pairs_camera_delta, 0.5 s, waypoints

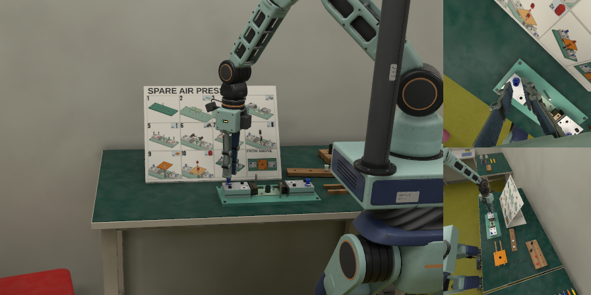R 23 61 1560, -4 95 32, 43 -27 86, 23. Base. Camera 649, 3 -94 -33

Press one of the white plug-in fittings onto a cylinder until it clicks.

position x=+169 y=-43 z=+87 rotation rx=+0.3 ry=+0.2 rz=-0.3 grip=+5 | base forward=+0 left=+0 turn_left=+0.0
